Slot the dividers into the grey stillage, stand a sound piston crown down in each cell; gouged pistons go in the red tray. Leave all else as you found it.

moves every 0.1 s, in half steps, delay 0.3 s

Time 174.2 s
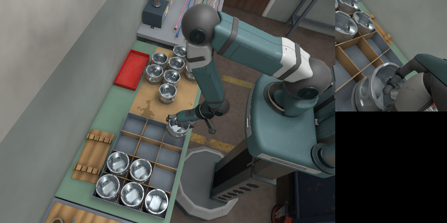C559 R543721356504600507401503510060t516509625i520550620m504616623e531588361

R465502364499456501500
R467506375499462501500
R479518408499474501500
R487528444499486501500t497523497m502476503
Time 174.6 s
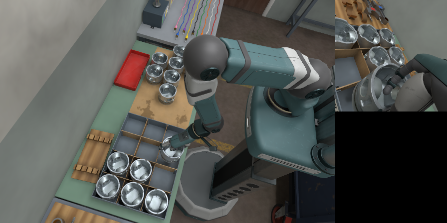C559 R536721328501600508404503472060t516509625i520550620m504616623e532585330

R494532476499494501500
R498528491
R500514497
hold
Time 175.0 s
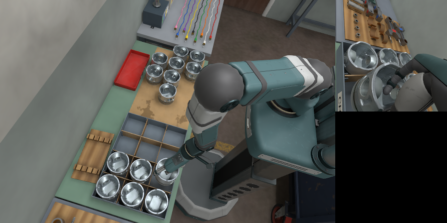C559 R531726308500600508412504453060t516509625i520550620m505616623e536586314

R500494500
hold
hold
R497496500t500523497m500476503
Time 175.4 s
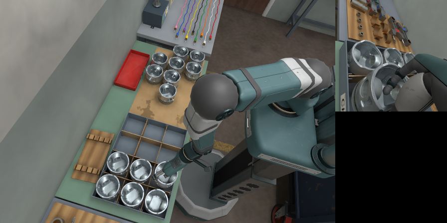C559 R531731307500600507412503452060t514508625i520550620m506616623e536591312

R496498498
R496498498
R496500498
R497504500
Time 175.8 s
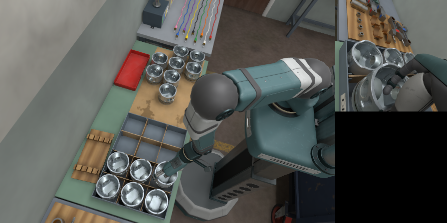C559 R530731307499600507412503452060t514508625i520550620m506616623e536591312

R499510501
R499520501
R501530501499502501500
R501544501
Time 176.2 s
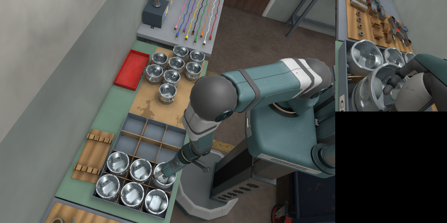C559 R529732307500600507412503452060t514508625i520550620m505616623e535592312

R500552503497504500500
R500544503t501524497m500476503
R500528503
R500510500
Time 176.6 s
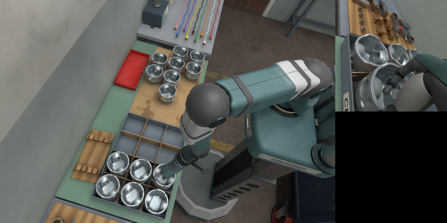C559 R529740307500600507412503453060t514508625i520550620m505616623e534601312

R501500501
hold
R500494500
Rt500495500i501504503m500503499
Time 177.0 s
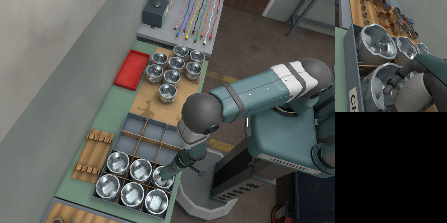C559 R529748307500600506411503455060t516508625i520550620m504616623e534609312

Rt500485499i501513504m500512495
Rt501483498i501513504m500514494
R501502501t500485498i500510503
Rt500498500m500502501
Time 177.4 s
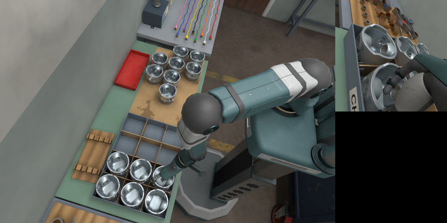C559 R529748307500600506411503455064t516506625i521552622m504617623e534609312

Rt499506501m500497503
Rt499508501m500496503
hold
hold
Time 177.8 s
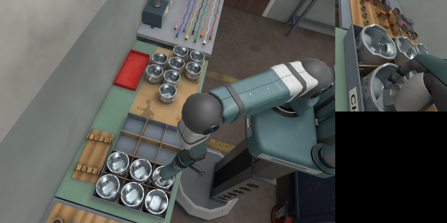C559 R529748307500600506411502455090t516492623i521565625m504629619e534609312

Rt500501500
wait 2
R500482500m500499500
R500458503
R501436513500504500500
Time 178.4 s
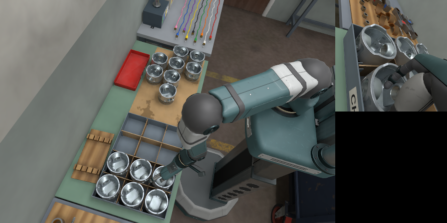C559 R529748307500600506411502455082t515499624i521565625m504626621e534609312

R503424530500508500500
R506444565500520500500
R507474602500530500500
R508492628500540500500
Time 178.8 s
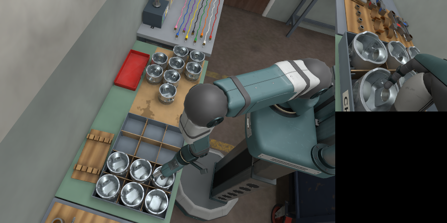C559 R529738309500600506410502456081t515499624i521565625m504625621e534601313

R509500643500546500500
R510502648501550499500
R512500649501550499500
R510500651503550500500
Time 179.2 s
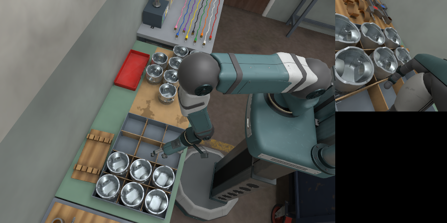C559 R531732331501600505402502480081t515499624i521565625m504625621e530595330

R512500652503550500500
R512502652503548500500
R513502651501546499500
R513500651501542499500
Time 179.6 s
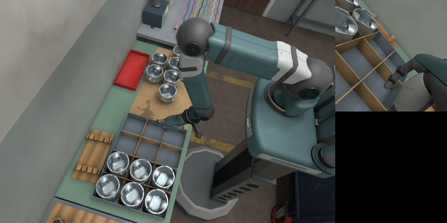C559 R533732366503600505403502522081t515499624i521565625m504625621e532595370

R514500652503540500500
R514500652503536500500
R514500652501532499500
R513500651501530499500
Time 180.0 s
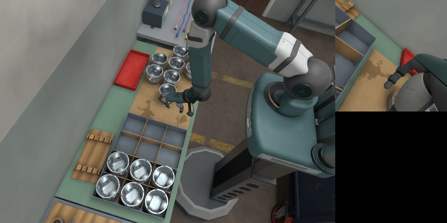C559 R535732394505600504413503549081t515499624i521565625m504625621e541593389

R513502648501528499500
R514506639501524499500
R513512624501518499500
R510520585503512500500
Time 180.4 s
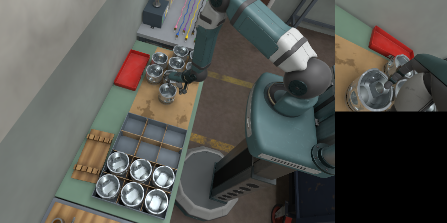C559 R537732426506600503427503569081t515499624i521565625m504625621e556591406

R506524546503506500500
R503516519
hold
hold
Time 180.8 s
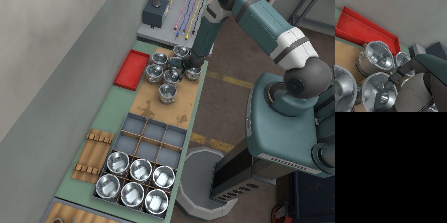C559 R539736448507600502436503577081t515499624i521565625m504625621e565594414

hold
hold
hold
hold
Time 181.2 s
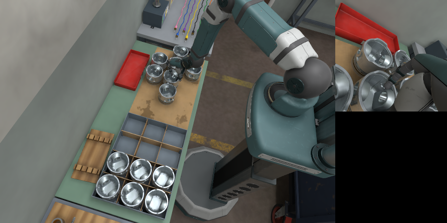C559 R540737449507600503437502577081t515499624i521565625m504625621e566597415

hold
R499524499
R497546500
R497554500
R500550500
R500530500
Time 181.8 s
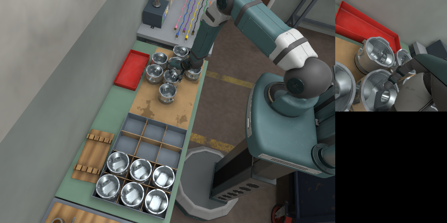C559 R539741449507600502436503577081t515499624i521565625m504625621e565599416

hold
hold
hold
Rt500513500i500505500m500471504
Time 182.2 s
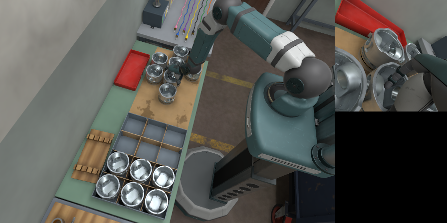C559 R539749449507600503436503577081t515499624i521565625m504625621e565609416

hold
Rt500512500m500489502
Rt500507500i500495499m501496501
Rt500518500i500488497m501492502
Rt501527498i499482495m501486502
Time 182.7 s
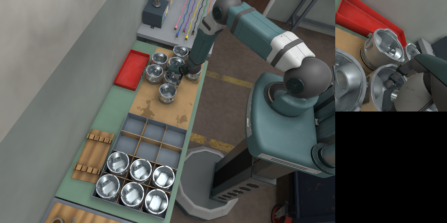C559 R539749450507600503436502577073t515502624i521569625m503612623e565609416

Rt501529497i499485495m501484502
Rt501529497m501482503
Ri500496499m501480504
Rt500527497m501479504
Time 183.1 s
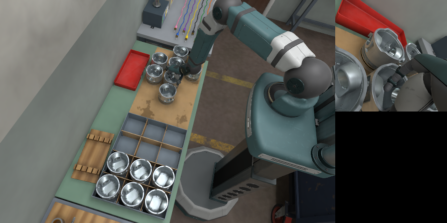C559 R539749449507600502436503577063t516506624i520555622m503615623e565609416

R497496503
R497486503
R497466503
R499428501
R500390500
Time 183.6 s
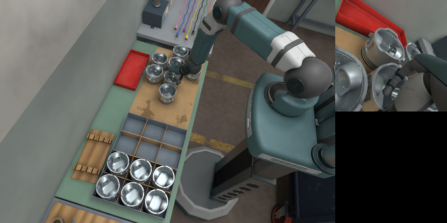C559 R539749449507600502436503577059t516508625i520549620m503616623e565608416

R500382500
R497396497500500500500t499524497m502476504
R491430481500496500500
R479462462500492500500
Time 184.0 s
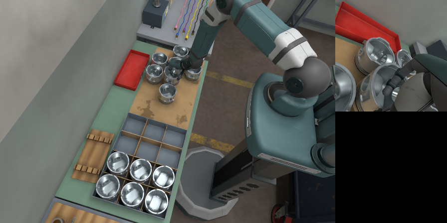C559 R539736449507600502436503577059t516509625i520548620m503617623e565595415

R464484430500484500500
R446492403501476501500
R439496383500470500500
R435498375500468500500
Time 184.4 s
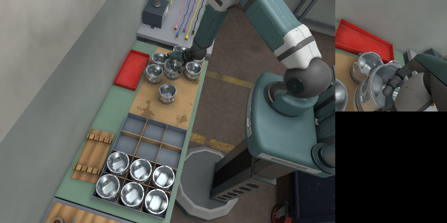C559 R537721445507600502434503575059t516509625i520548620m504617623e565580410

R432498372501466501500
R432498370499466501500
R431496368499466501500t498525496
R431496368501464501500
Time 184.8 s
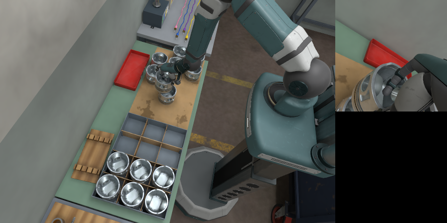C559 R524720422507600504420503560059t516509625i520548620m504617623e553579399

R431496368501464501500
R431496368499464501500
R431496368499466501500
R432496370499466501500
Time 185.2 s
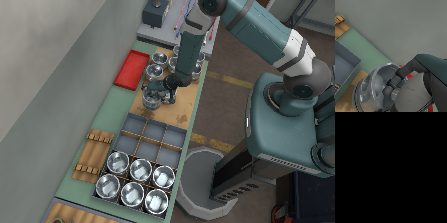C559 R510721394505600506407503536059t516509625i520548620m504617623e541579381

R435500375500468503500
R440504384500472503500
R457516415499480501500
R474526448499490501500
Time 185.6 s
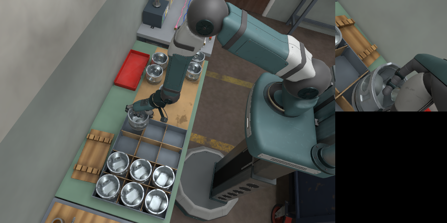C559 R495721366504600507401504510059t516509625i520548620m504617623e534580361

R488532475499496501500
R497528494
R500514500
R500500500500500503500
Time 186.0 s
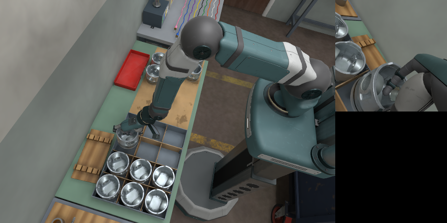C559 R486726347503600507400504495059t516509625i520548620m505617623e530586349

hold
hold
hold
hold
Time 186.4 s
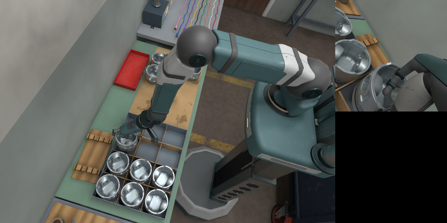C559 R485731347503600507400503494059t516509625i520548620m504617623e529591348

R500492503
hold
R501492501
R501492501
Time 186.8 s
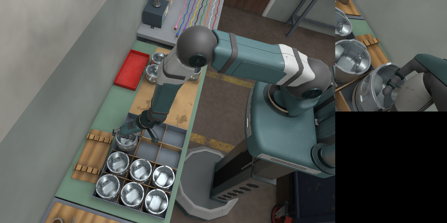C559 R485731347503600507400503494059t516509625i520548620m504617623e529591348

hold
hold
R500496500
R497498497
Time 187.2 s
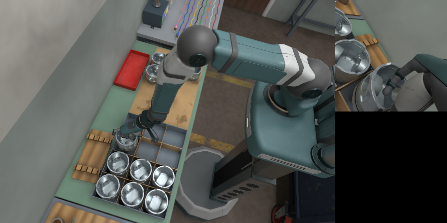C559 R485731347503600507400503494059t516509625i520548620m504617623e529590348

R496498496501498501500
R497498497
R499502499
R500506500
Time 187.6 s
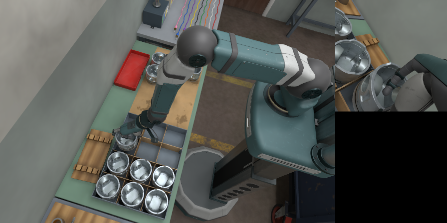C559 R485731346503600507400503494059t516509625i520548620m504617623e529591348

R501518501499502501500
R501532501499504501500
R500546503497506503500
R500552503497506503500
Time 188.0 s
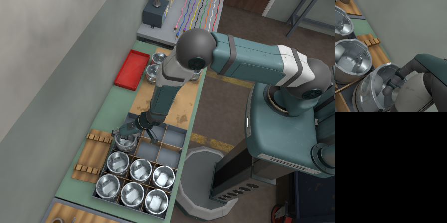C559 R484733346503600507400503493059t516509625i520548620m504617623e529593347

R503544503499504501500
R503528503499504501500
R501510501
hold
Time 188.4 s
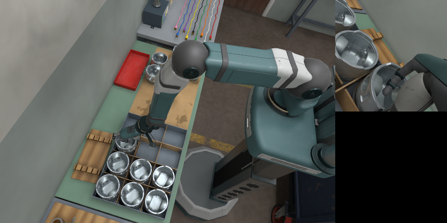C559 R484744346502600505400503497059t516509625i520548620m504617623e527603348

R501494501t499524497m501475504
hold
Rt500495500i501506503m500502500
Rt501484499i501513505m500511496
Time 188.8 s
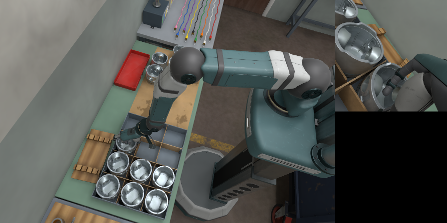C559 R484748346502600504400503499059t516509625i520548620m504617623e527608348

Rt502482499i501513505m500514494
R503504500t501484498i500510503m500512495
Rt499498499i500505501m500501500
Rt498506501m500496503
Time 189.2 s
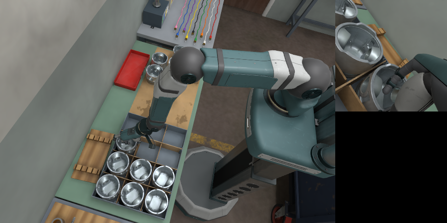C559 R484748347502600504400502499068t516504625i521554623m504620622e527608348

Rt499508501m500495503
hold
Rt500503500
hold
